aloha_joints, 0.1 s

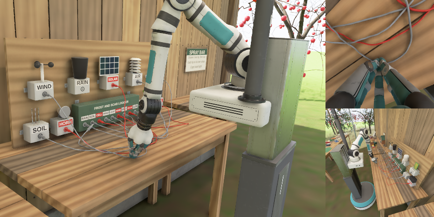R joints -50 45 128 75 -18 152, 382 262 19, 35 -6 -93, -94 -3 -35, 0, tips 0 -9 150, 9 -6 152, 4 1 149, -5 3 150, -8 -5 151. Torso joints 766. Base. Camera -370 1099 514, 58 -78 -25, -79 -60 6
[-0.868, 0.792, 2.241, 1.316, -0.322, 2.658, 0.00, 0.000, -0.009, 0.150, 0.009, -0.006, 0.152, 0.004, 0.001, 0.149, -0.005, 0.003, 0.150, -0.008, -0.005, 0.151, 0.766, 0.000, 0.000, 0.000]

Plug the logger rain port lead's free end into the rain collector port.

[-0.910, 0.793, 2.274, 1.285, -0.327, 2.737, 0.40, 0.000, 0.029, 0.119, -0.043, 0.014, 0.103, -0.026, -0.036, 0.106, 0.026, -0.036, 0.105, 0.043, 0.015, 0.104, 0.765, 0.000, 0.000, 0.000]
